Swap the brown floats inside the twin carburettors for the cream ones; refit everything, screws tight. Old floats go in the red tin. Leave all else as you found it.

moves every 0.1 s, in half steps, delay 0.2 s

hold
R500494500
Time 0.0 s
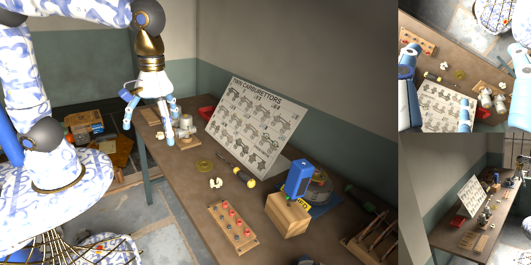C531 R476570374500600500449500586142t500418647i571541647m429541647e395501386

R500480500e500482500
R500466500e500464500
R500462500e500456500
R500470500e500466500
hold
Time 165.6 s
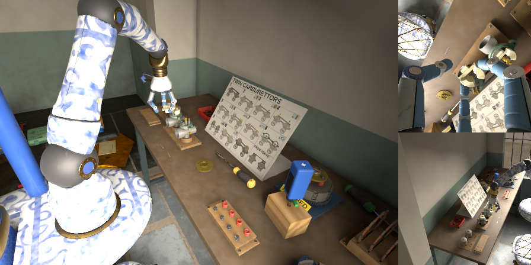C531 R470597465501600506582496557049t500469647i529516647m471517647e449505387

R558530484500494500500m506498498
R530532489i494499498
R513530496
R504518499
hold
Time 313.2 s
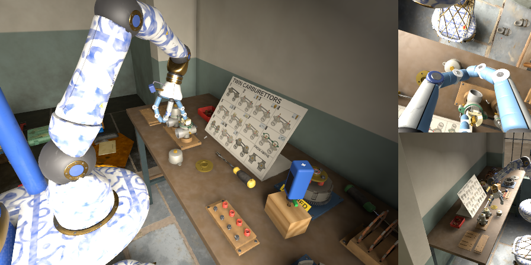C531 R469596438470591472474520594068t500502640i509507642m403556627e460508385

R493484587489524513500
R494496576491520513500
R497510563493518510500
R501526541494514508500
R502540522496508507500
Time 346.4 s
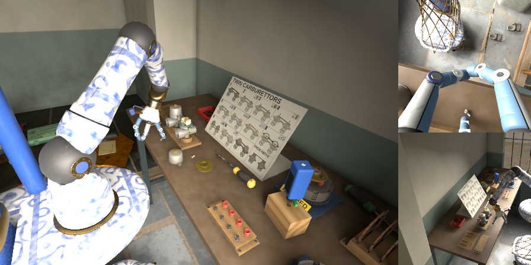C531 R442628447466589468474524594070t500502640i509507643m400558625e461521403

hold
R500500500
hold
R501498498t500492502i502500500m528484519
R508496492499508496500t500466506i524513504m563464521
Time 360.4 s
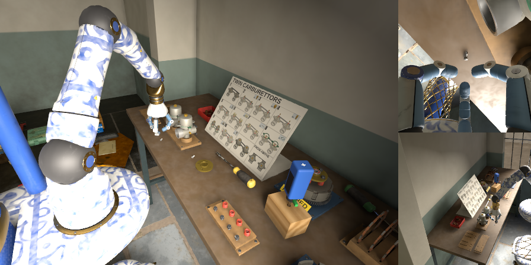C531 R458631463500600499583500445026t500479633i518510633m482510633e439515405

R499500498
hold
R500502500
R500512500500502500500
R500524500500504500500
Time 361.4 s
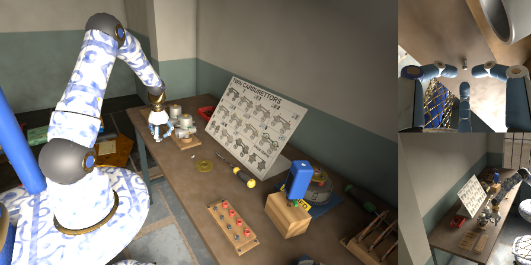C531 R459639463500600499582500442026t500479633i518510633m482510633e440519409

R500514500
R500508500
hold
hold
Rt500506500i496498500m504497500
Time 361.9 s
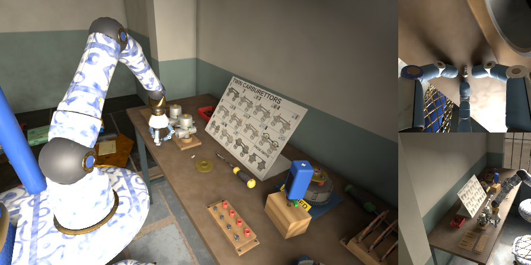C531 R459642463500600500582500442026t500479633i518510632m482510633e440520410

hold
Ri496498500m504497500
Rt500504500i496498500m504498500
Ri496498500m504498500
Rt500504500i496498500m504498500
Rt500504500i496498500m504498500
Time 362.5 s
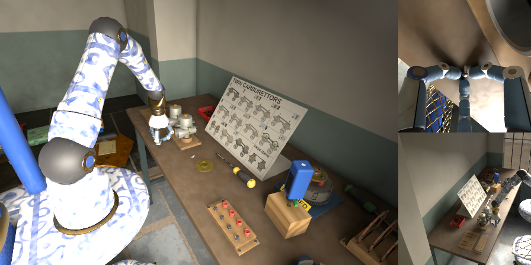C531 R459642463500600499582500442013t500486632i513508632m487507632e440520410

Rt500499500i501500500m504498500
Ri501500500m504498500
Rm504497500
Rt500501500m500500499
Rt500503499i497498498m502499498
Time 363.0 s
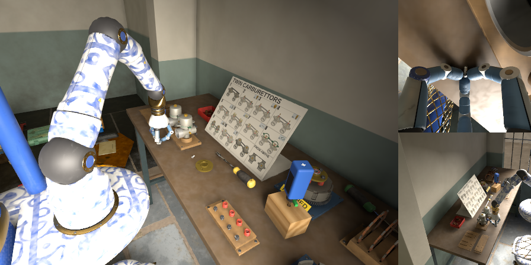C531 R459642463500600499582500442007t500487632i511507632m493504632e440520410

Rt500504498i495497497m503498497
hold
R500496500m503498498
R500490500t500503499i496497498
R500484500
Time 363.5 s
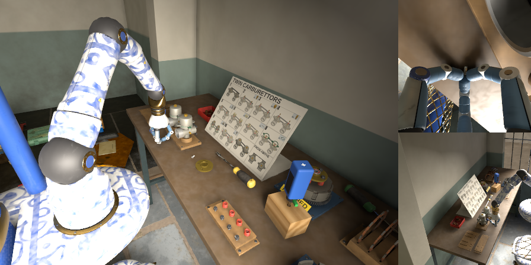C531 R459642463500600499582500442002t500489632i510506631m495502631e440520410

R500478500
R499474498
R499472498
R500478500
hold
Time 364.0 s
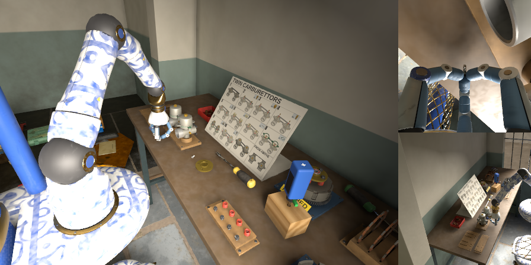C531 R459637463500600500582500442002t500489632i510506632m496502630e439517407

hold
hold
Re490500501
Rt500503498i496496497m502500499e476502505
Re467504509
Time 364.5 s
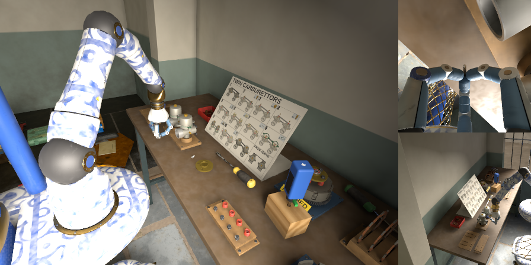C531 R459635463500600500582500442002t500489632i510506632m496502630e438516407

Re465504510
R500486500
R500466500
R500442500
R501422502502498499500
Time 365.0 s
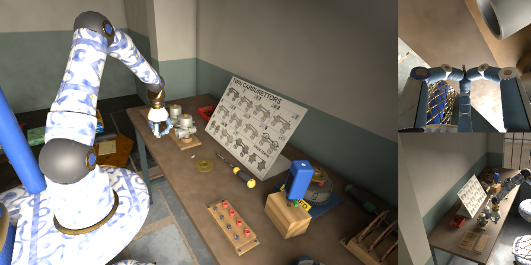C531 R459631463500600499582500442002t500489632i510506632m496503630e432515407

R503432503507484496500
R502458501515464494500
R502476501520450490500
R502478501522448488500
R502478501521448486500
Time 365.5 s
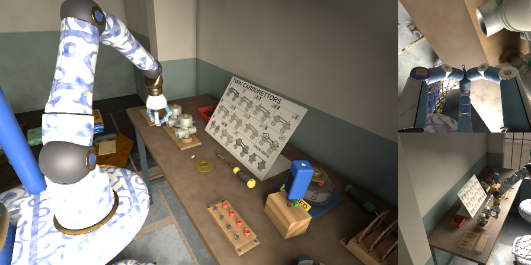C531 R459617464503599510593501463002t500490632i510506632m496503631e432507396

R502480501520450484500
R502480501519450480500i495496495m501498499
R503478503519450478500
R503478503518452476500
R503480503518452474500
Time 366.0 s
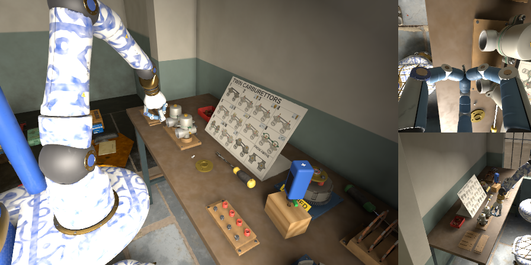C531 R460611465509594532599487510002t500489632i510506632m496503631e434501385

R502480501517452472500
R502480501517454470500
R503480503516456469500
R503482503516458467500
R505482503515458463500
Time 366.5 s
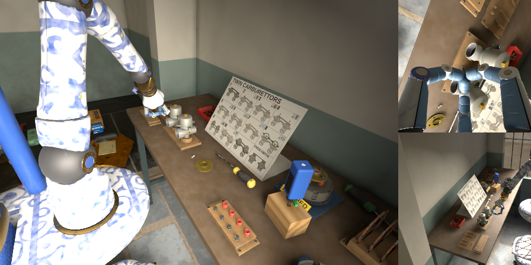C531 R461605467515584552578458546002t500489632i510506632m496502631e435497376

R504482501514460461500
R504484501514462461500
R504486499513462459500
R506488498513464457500
R505490496513468457500
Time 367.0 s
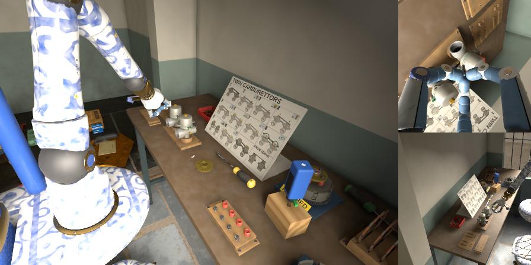C531 R462600468520569569536429561002t500489632i510506632m496502631e431496373

R507490494510472456500
R507492494507476452500e495502505
R508492492499492452500e483502505
R509494489489512453500
R507500481483524453500
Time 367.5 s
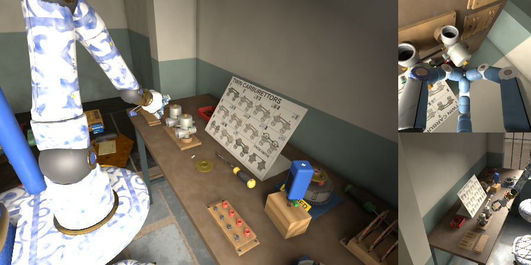C531 R464597466530554579489420559002t500489632i510506632m496502631e428496373

R510506476481530453500
R513512472483530453500
R514516469485530452500
R515516473485528454500
R516516481486524458500
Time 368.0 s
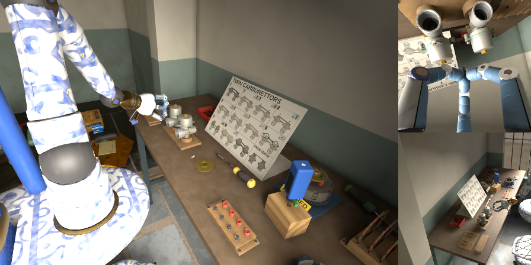C531 R469598459569542559473440575002t500489632i510506632m496502631e411501382

R515518487491518469500m502500499
R517520493497510482500
R521522500
R523524508499502498500
R522526511
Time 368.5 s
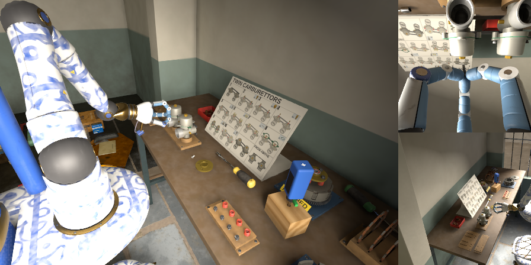C531 R475602455584527546470452582002t500489632i510506632m496503631e399513395

R522526511
R520522511
R519520509
R512514505
R505506503
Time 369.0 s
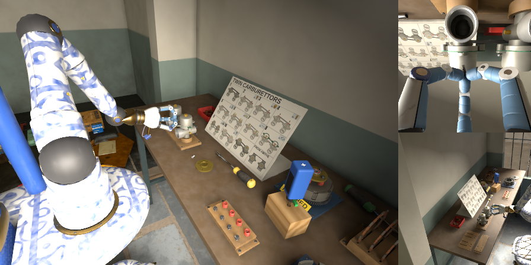C531 R480609458585527546470452583002t500489632i510506632m496503631e399520403

hold
hold
R502498499504500501500
R504500499511502501500
R503502497516502500500
R504502499518502499500
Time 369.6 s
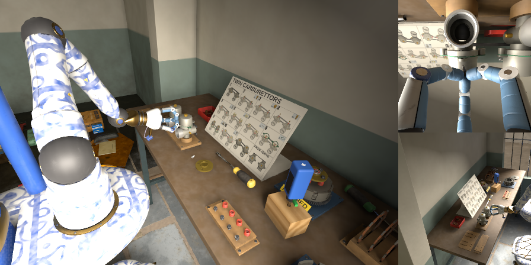C531 R481610459585526546471450581002t500489632i510506632m496503631e400521405

R504502499515502500500
R504502499511502501500
hold
hold
hold
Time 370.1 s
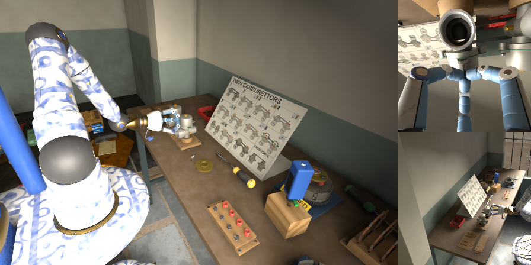C531 R482610458586520548472440575002t500489632i510506632m496503631e399524407

R500500500497500505500t500502499i494496495m501499500
R500500500494498510500
R501500498496498507500
R501502498499500504500
R500504500t500501499i496497496m500501500
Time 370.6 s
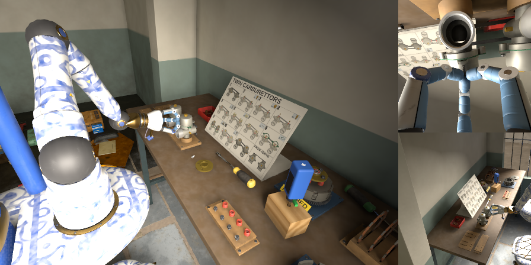C531 R482610458584525548474440576002t500489632i510506632m495503631e401521406

R500504500
R500506500
R500506500i496498497m502499498
Re492504500
Ri499500500m503497497
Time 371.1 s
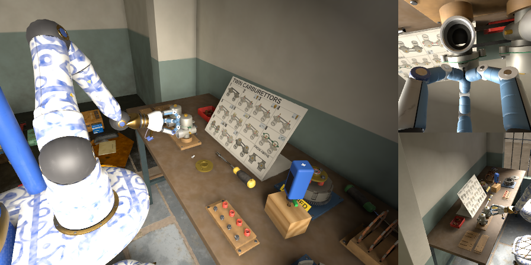C531 R482612458584526548475440576002t500489632i508505630m494504632e401522407

Rm504497497
Rt500502499i498499500m505496496
Rm506496495
R500498500
R502494499m506495494
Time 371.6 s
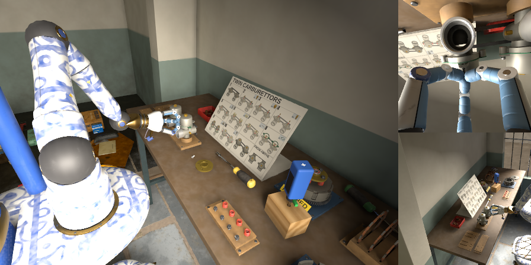C531 R482612458584526548475440576002t500489632i508505630m493504632e400522406

R502492499t500503498i497498498m505497496
R500494500i498499499m504498498
R500496500t500503499i497499499
Rt500503502i498500503m502500502
hold
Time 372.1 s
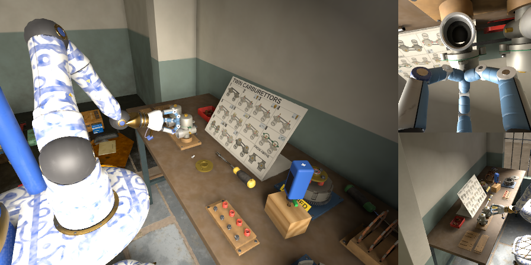C531 R482611458584526548475440576000t500491631i508503630m495502631e400521405

Rt500505500i497499501
R501500502499500498500t500498499i502501500m497502499
R502502501499500490500t500494499i505503500m493504499
R502502501501500481500m494503499
R501502504501500475500i505503501
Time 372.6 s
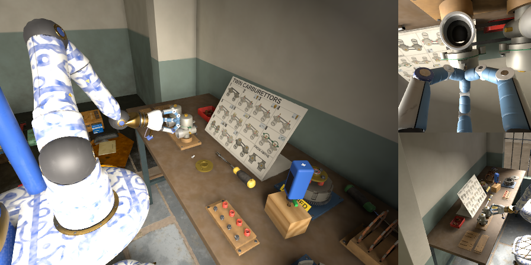C531 R482610458585523548473441576004t500490633i508505632m492505633e399523406

R503504503501500475500i504502501
R503504503501500481500
R503502503500500485500
Ri499500500
R500500500i499500500
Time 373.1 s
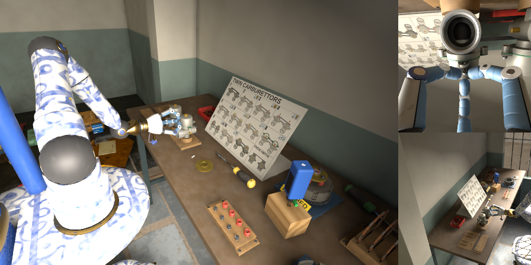C531 R483611459588506548462447576013t500486633i513508633m488507633e393534412

hold
hold
R500500500499500498500
R502500499
R502500499499500496500
R502502499500500494500
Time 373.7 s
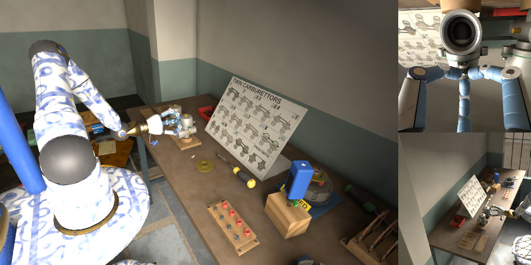C531 R483611459588505548461448576013t500486633i513508633m488507633e393535413

R500502500500500494500
R501500502
R502500501499500496500
hold
R500500500
